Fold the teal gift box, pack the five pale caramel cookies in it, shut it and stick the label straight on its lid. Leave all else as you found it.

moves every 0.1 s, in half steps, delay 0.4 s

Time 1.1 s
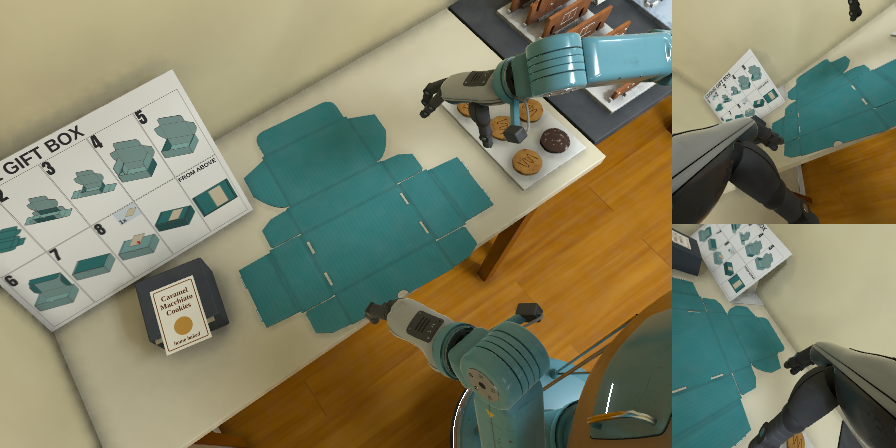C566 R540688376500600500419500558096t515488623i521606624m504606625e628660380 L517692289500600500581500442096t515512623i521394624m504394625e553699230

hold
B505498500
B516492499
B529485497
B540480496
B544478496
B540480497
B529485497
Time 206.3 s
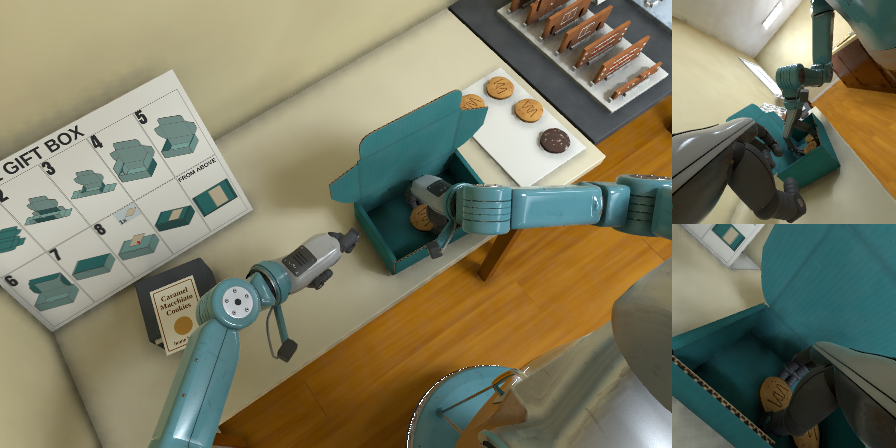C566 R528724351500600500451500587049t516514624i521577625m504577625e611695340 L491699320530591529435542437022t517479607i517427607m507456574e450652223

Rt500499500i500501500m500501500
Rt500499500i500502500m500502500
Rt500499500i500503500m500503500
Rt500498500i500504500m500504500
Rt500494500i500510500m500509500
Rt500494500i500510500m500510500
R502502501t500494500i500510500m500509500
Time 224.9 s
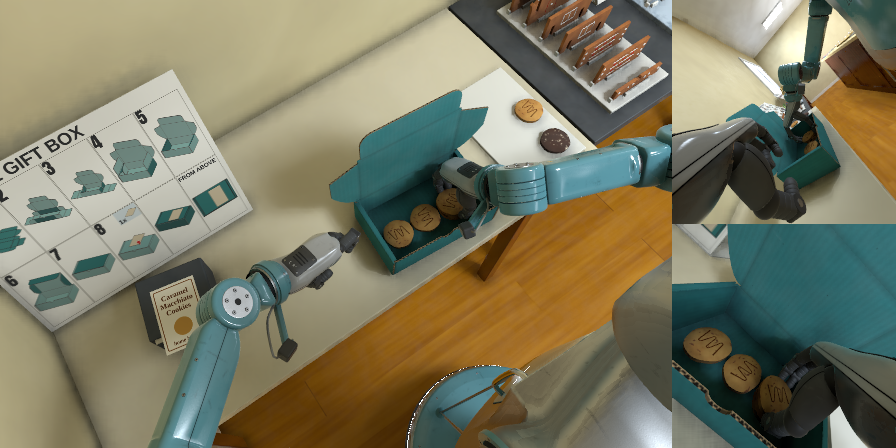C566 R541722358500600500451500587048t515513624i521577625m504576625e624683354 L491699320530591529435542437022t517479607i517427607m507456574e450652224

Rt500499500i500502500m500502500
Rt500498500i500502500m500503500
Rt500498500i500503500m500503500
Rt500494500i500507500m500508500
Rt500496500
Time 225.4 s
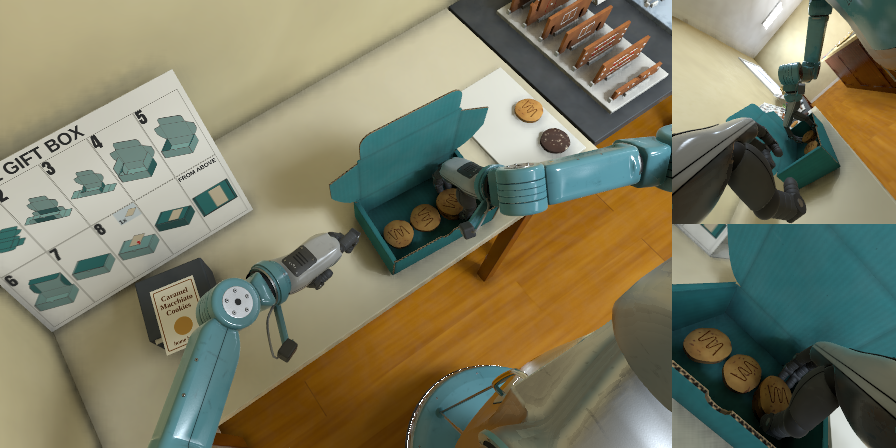C566 R541722358500600500451500587051t515511624i521578626m504576625e624683354 L491699320530591529435542437022t517479607i517427607m507456574e450652224

Rt500498500
hold
R501482498
R503450497t501500500
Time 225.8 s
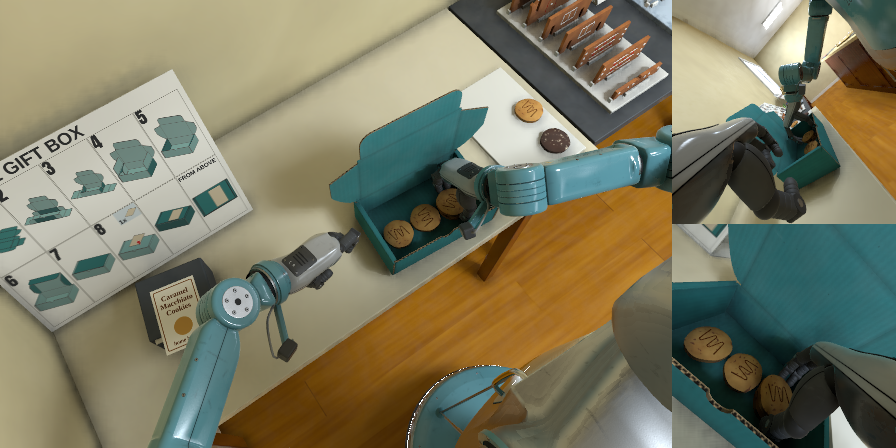C566 R541722358500600500451500587058t515509624i521582626m504581625e624683354 L491699320530591529435542437022t517479607i517427607m507456574e450652223

R511426499e495472522
R530416501e508466525
R555432515e541468523
R581464531m500501500e582472513
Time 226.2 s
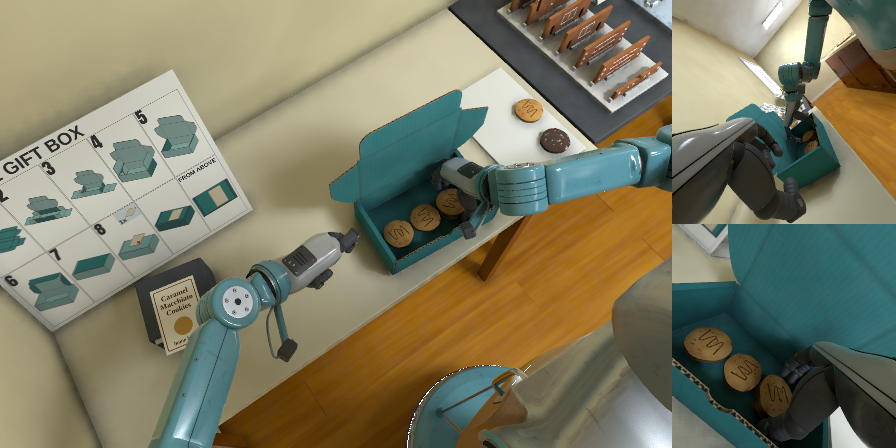C566 R541721358500600500451500587065t514507624i521586626m504586625e624683354 L491699320530591529435542437022t517479607i517427607m507456574e450652223

R597490543e611472503
R599498553
R589500565
R570502581
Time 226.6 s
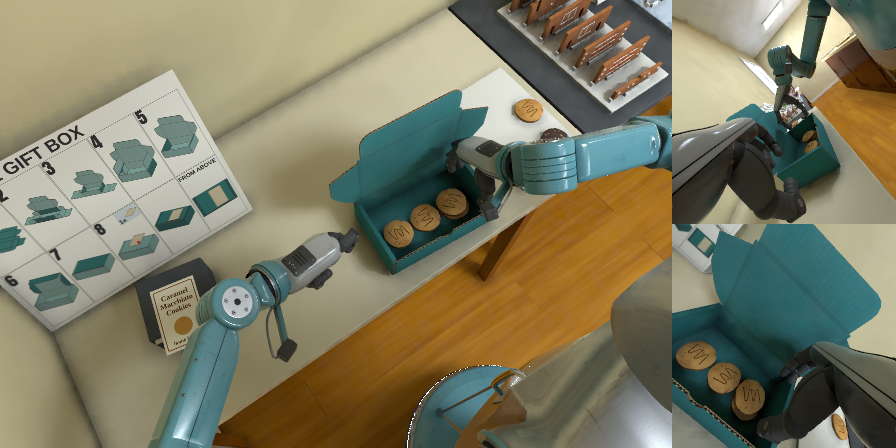C566 R548705359500600500451500587065t515507624i521586626m504586625e628677359 L490699320530591529435542437022t517479607i517427607m507456574e450652223

R555502594
R543502602
R536502607
R533500608
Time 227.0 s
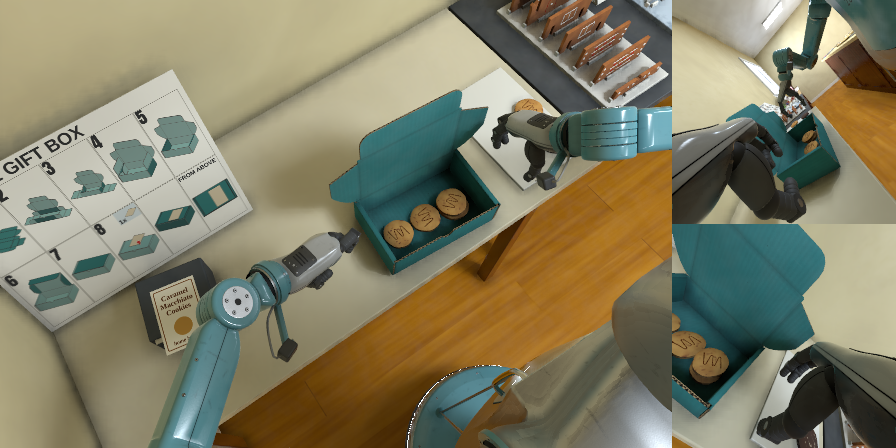C566 R568703370500600500451500587065t515507624i521586626m504587625e652670358 L491699320530591529435542437022t517479607i517427607m507456574e450652223

R529500594
R524502574e501486506
R515502548
R506500521
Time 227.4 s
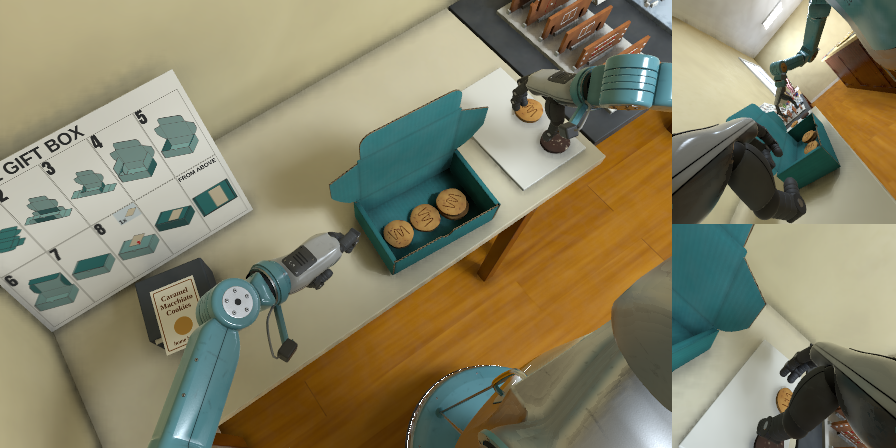C566 R579704392500600500451501587065t515507624i521586626m504587625e662663356 L491699320530591529435542437022t517479607i517427607m507456574e450652223

hold
hold
hold
hold
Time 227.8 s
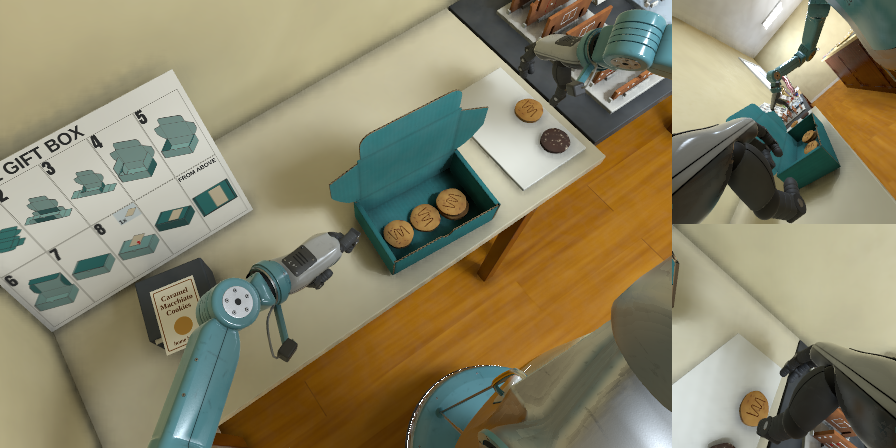C566 R584704408500600500451501587065t515507624i521586626m504587625e663660357 L491699320530591529435542437022t517479607i517427607m507456574e450652223

R501528498
R503556500
R502570501
R502570501
R500560500
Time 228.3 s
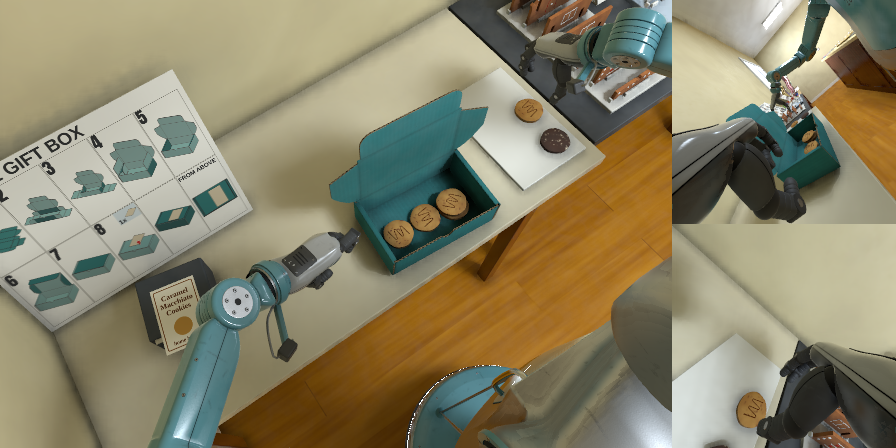C566 R584704409500600500451500587065t515507624i521586626m504587625e663660357 L491699320530591529435542437022t517479607i517427607m507456574e450652223

R500544500
R500524500
hold
hold
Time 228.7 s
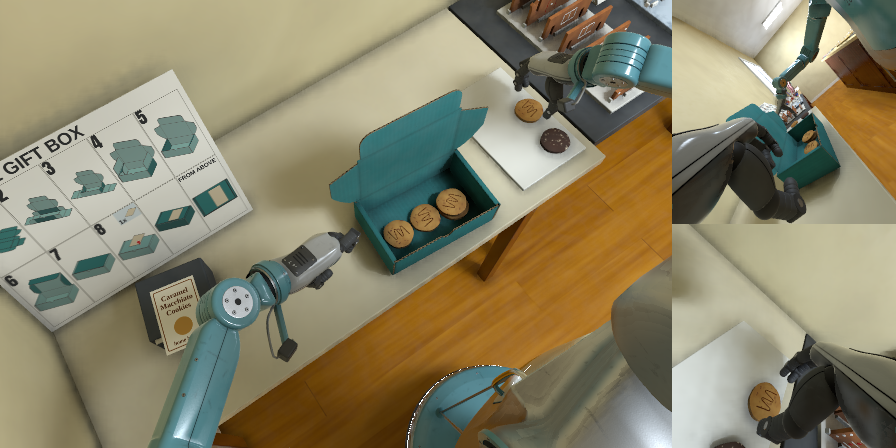C566 R584717409500600500451500587065t515507624i521586626m504587625e662665355 L491699320530591529435542437022t517479607i517427607m507456574e450652223

hold
Rt500506500i500496500m500495500
hold
Rt500506500i500495500
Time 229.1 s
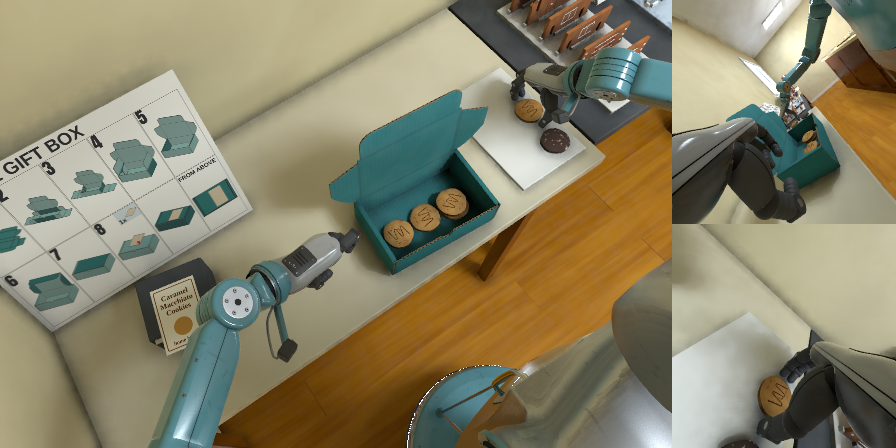C566 R584723409500600500451499587065t515506624i521586626m504587625e661667354 L491699320530591529435542437022t517479607i517427607m507456574e450652223

Rt500505500i500495500m500495500
R501504498t500505500i500495500m500495500
Rt500505500i500495500m500495500
Ri500495500m500495500
Rt500499500i500495500m500501500
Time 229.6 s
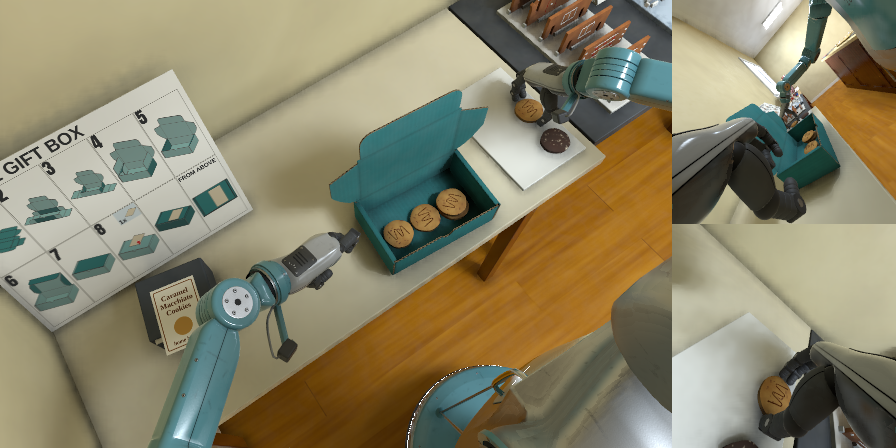C566 R584723409500600500451500587057t515511624i521583626m504582625e661667354 L491699320530591529435542437022t517479607i517427607m507456574e450653223

Rt500501500i500499500m501500500
Rt500506500i500497500m500498500
Rt500512499i500494499m500496499
Rt501515498i500492499m500495499
Ri500492499
R500502500t501514498i500491499m500495499
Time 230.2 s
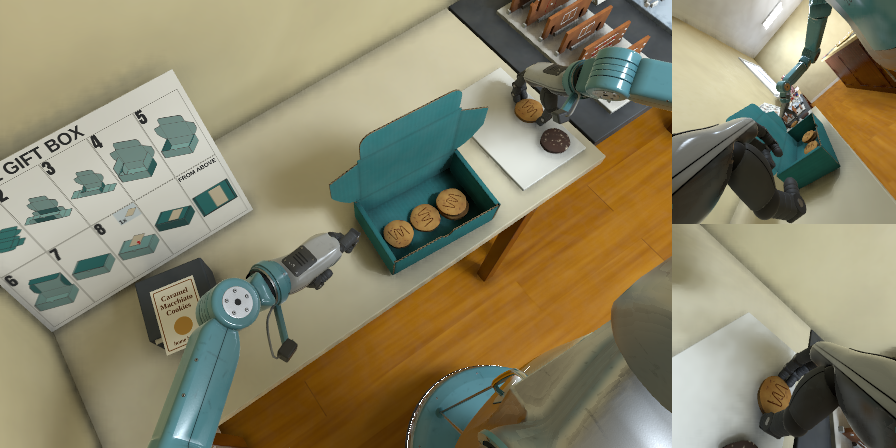C566 R584723409500600500451499587051t515513624i521579626m504578625e661667354 L491699320530591529435542437022t517479607i517427607m507456574e450653223

R500498500m500494499
R500490500i499491499
R500470500
R500446500
R494434485
R487432459
R478446433
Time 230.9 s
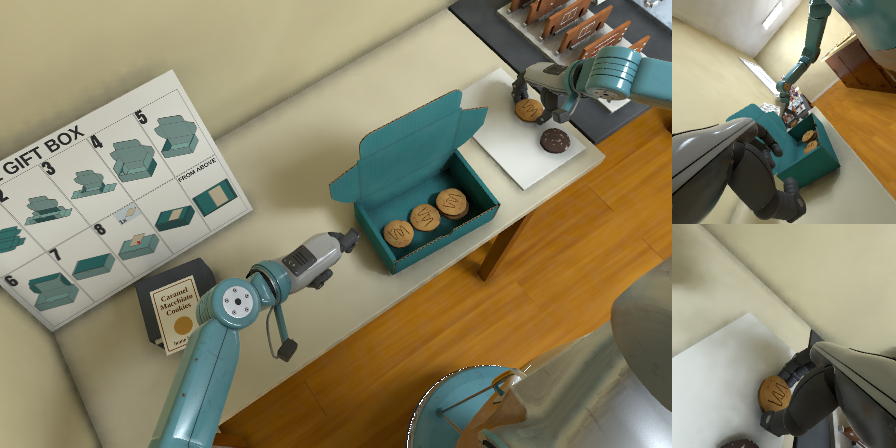C566 R584722409500600500451500587048t516515624i521578625m504577625e661667354 L491699320530591529435542437022t517479607i517427607m507456574e450653223

R472470412e499496502
R468486404e493506502
R468492401e482516503
R463494400e469526506
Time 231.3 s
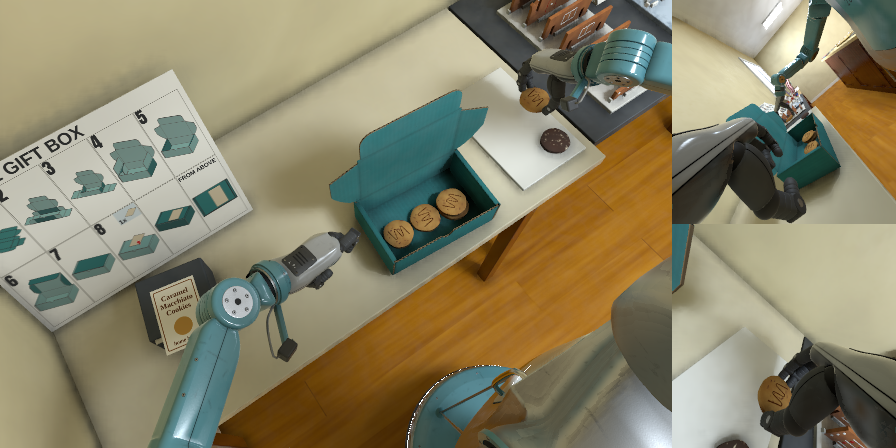C566 R583709405500600500451500587048t516514624i521578625m504577625e663663355 L491699320530591529435542437022t517479607i517427607m507456574e450652223

R455492403e450532511
R441494415e425540513
R425496428e403542514
R413498439e387538511
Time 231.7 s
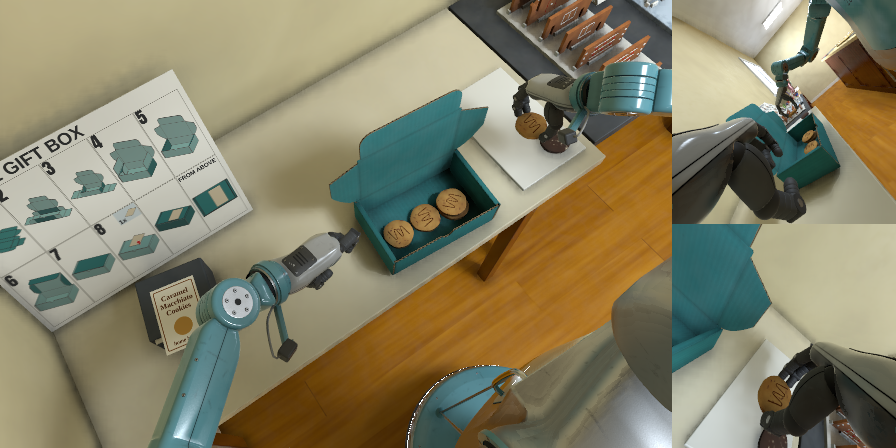C566 R576705384500600501451499587048t516514624i521578625m504577625e662664356 L491699320530591529435542437022t517479607i517427607m507456574e450653224

R407500447e382530504
R406500451e383524497
R404500452e387516490
R404500452e390510482
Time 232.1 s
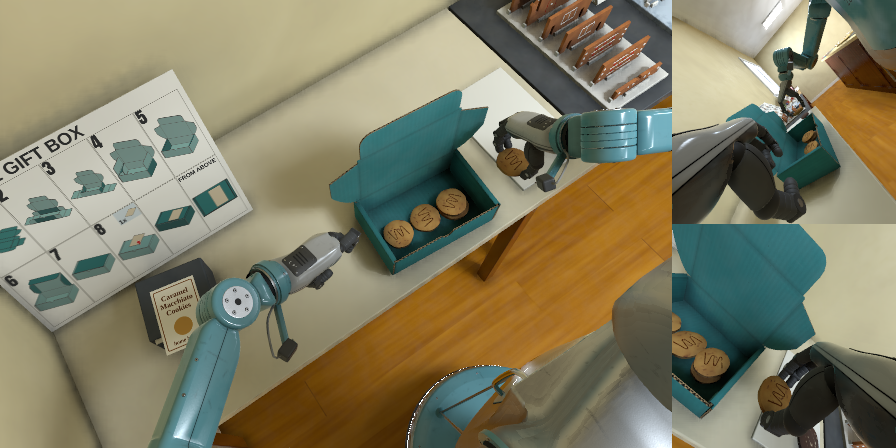C566 R564703366500600500451500587048t516514624i521578625m504577625e646672358 L491699320530591529435542437022t517479607i517427607m507456574e450652223

R404500452t499514498m501495499e395504476
R406506454e403490480
R409512456e413478480
R427532469e439492476
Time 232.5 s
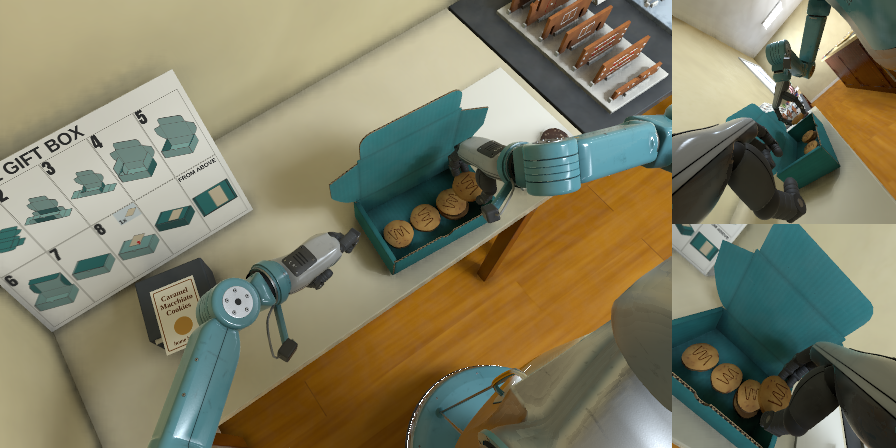C566 R543703355500600500451500587048t516514624i521578625m504577625e621678358 L491699320530591529435542437022t517479607i517427607m507456574e450652224

R455558489e475514477
R480568502e500524484
R493556505e510520490
R499544504t502514499e511516493
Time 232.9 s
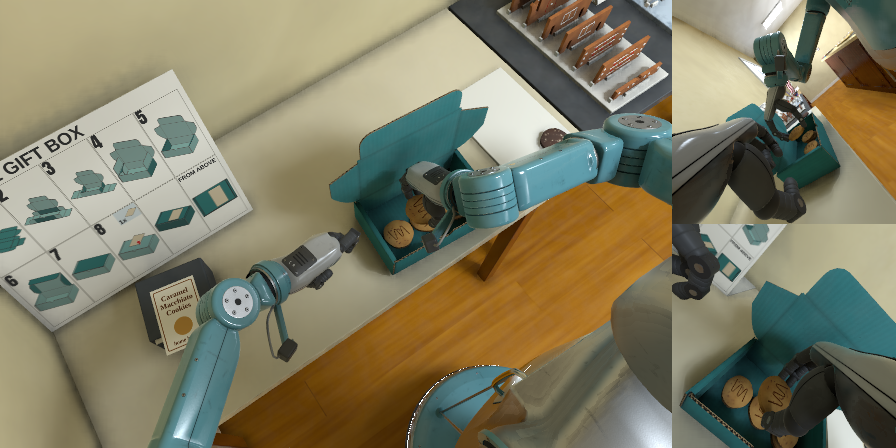C566 R523705345501600500451500587048t514515624i521578625m504577625e599676353 L490699320530591529435542437022t517479607i517427607m507456574e450652224

R500534503e509512495
R502524501
hold
hold
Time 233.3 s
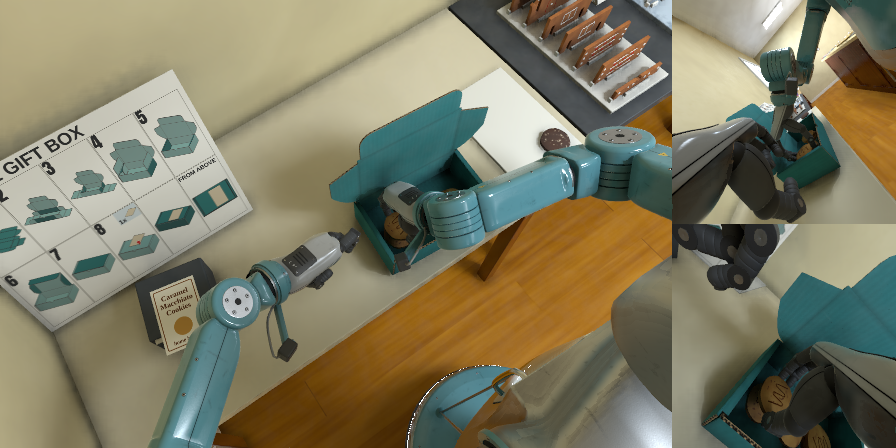C566 R516717343501600500451500587048t514514624i521578625m504577625e596679349 L491699320530591529435542437022t517479607i517427607m507456574e450652224

Rt501511498i500494499m500496499
Rt500504500i500498500m500499500
Rt500499500i500501500m500501500
Rt500499500i500501500m500501500
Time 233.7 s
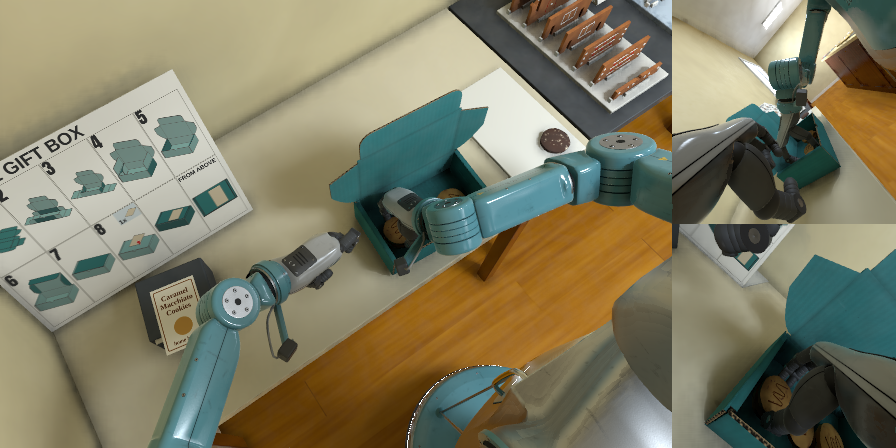C566 R516721344500600500451500587049t515514625i521578625m504577625e597680348 L491699320530591529435542437022t517479607i517427607m507456574e450652223

Rt500498500i500502500m500502500
Rt500498500i500502500m500503500
Rt500495500i500505500m500506500
R500500500t500495500i500506500m500507500
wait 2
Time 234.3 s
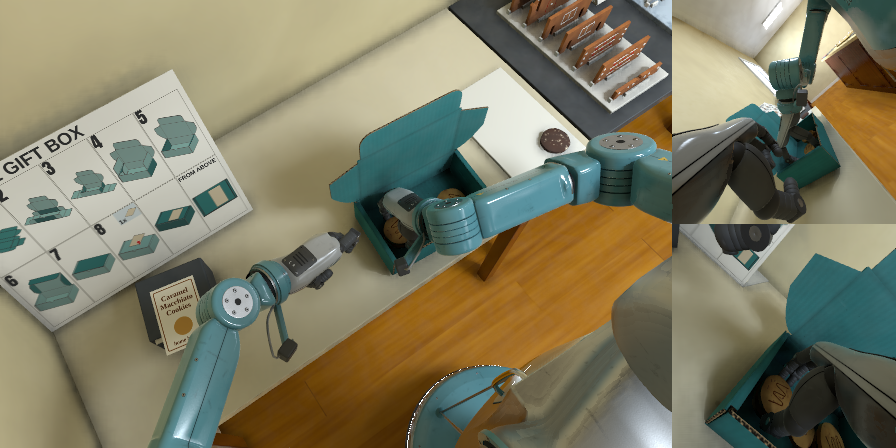C566 R516722344500600500451500587053t515512624i521581625m504579625e597681348 L491699320530591529435542437022t517479607i517427607m506456574e450652223

R500496500
R501476498
R503452497
R505430494
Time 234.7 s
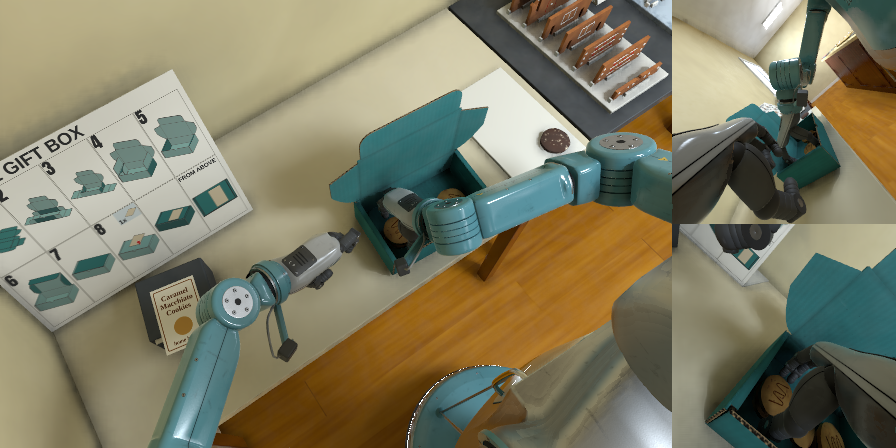C566 R516722344500600500451500587064t515507625i521586625m504586625e597681348 L491699320530591529435542437022t517479607i517427607m507456574e450652223

R513420490
R532422493e501460530
R552432496e520442548
R567442501e534430554
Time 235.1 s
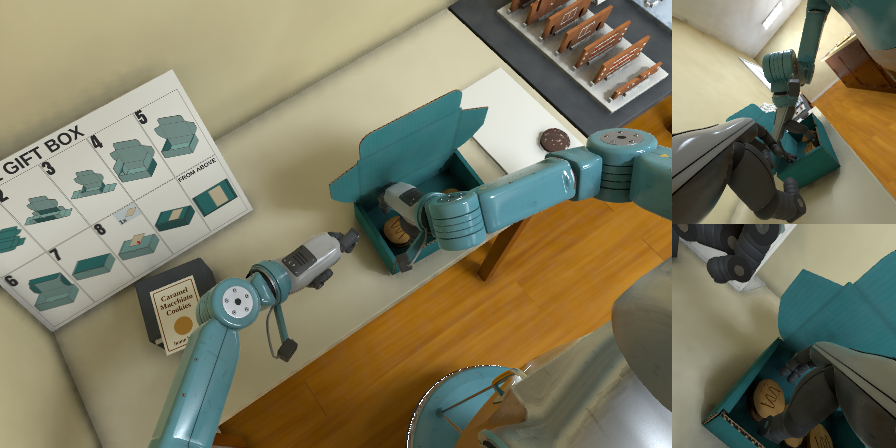C566 R517715343500600500451500587065t515507625i521587625m504587625e596679349 L491699320530591529435542437022t517479607i517427607m507456574e450652223

R570452503e541428551
R558464501e535440539
R541476500e525454526
R523486501e513474513
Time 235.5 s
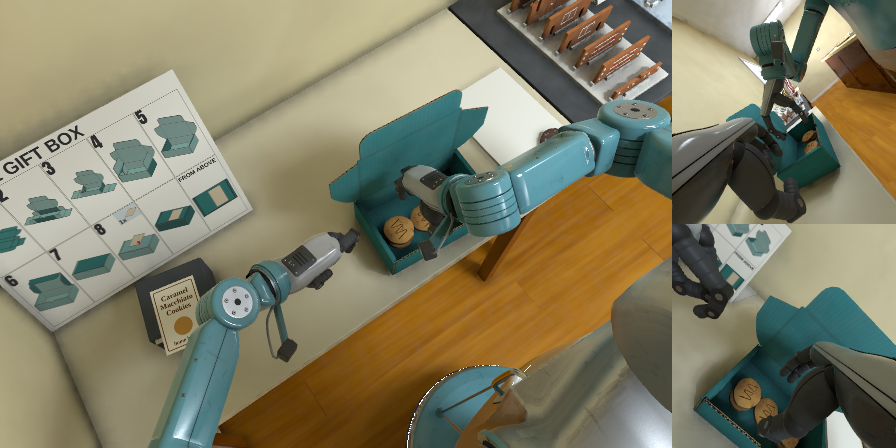C566 R525699342499600500451499587065t515507625i521587625m504587625e597671355 L490699320530591529435542437022t517479607i517427607m507456574e450652223

Re505490504
hold
hold
hold
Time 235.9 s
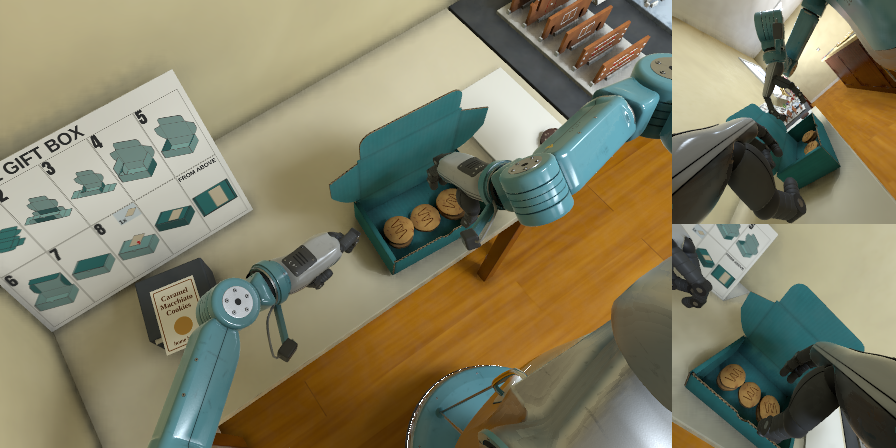C566 R536691342500600500451499587065t515507625i521587625m504587625e605658364 L491699320530591529435542437022t517479607i517427607m507456574e450653223

Rt500498500i499503500m500495499
Rt500492501i497509501m500478490
Rt500486500i495515500m501464472
Rt500485498i495514498m502466460
Rt500489498i497509498m501481462
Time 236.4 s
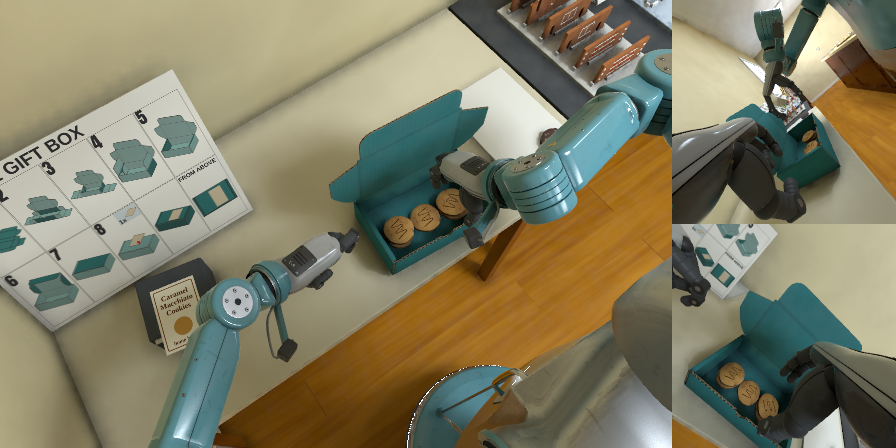C566 R536691342500600500451500587065t515507625i521587625m504587625e605657365 L491699320530591529435542437022t517479607i517427607m507456574e450652223

Rm501494482
Rm501498493
Rm500499496
hold
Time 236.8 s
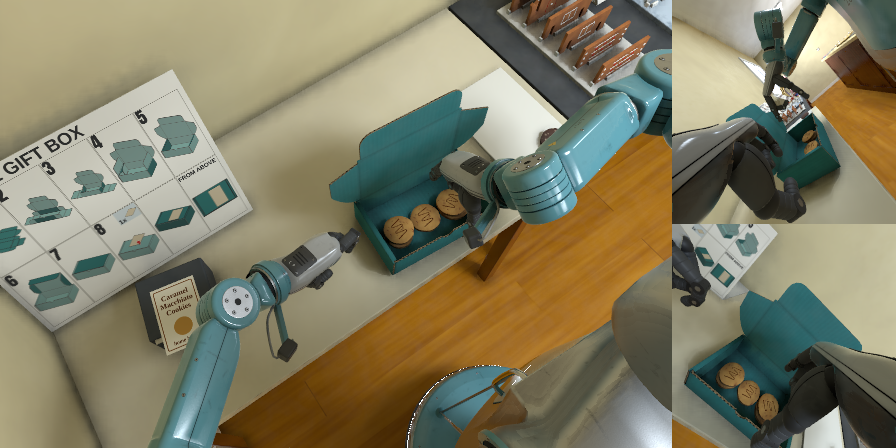C566 R536691342500600500451500587068t515494625i517602625m505550597e605657365 L491699320530591529435542437022t517479607i517427607m507456574e450652223

R499496502t500509501i499495501 L502500501
R495482509498500499500t500514501i499490501e499474507 L506502505496504505500
R493468515t500515499i500488500e500452513 L511506509492506509500
R495462519497500497500t500512494e503444513 L514506511491506511500
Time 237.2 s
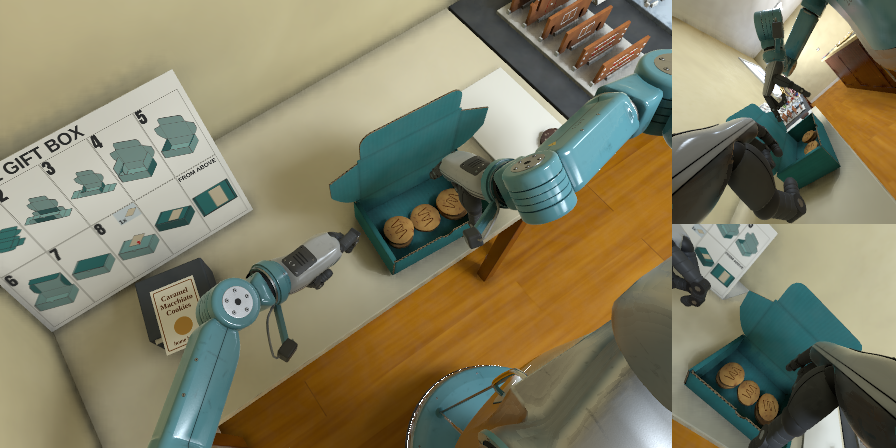C566 R536691342500600500451500587071t515488623i516604624m506543577e605657365 L491699320530591529435542437022t517479607i517427607m507456574e450652223

R493462518494500498500t500512486i500492490e504444511 L515506513491508514500
R493460518t501511485i501488483e505444509 L516506516490508515500
R492462519497500497500t501509488i501489484e505444507 L517508517487508515500
R492462519497500497500i501491491e505444504 L519508515487510515500
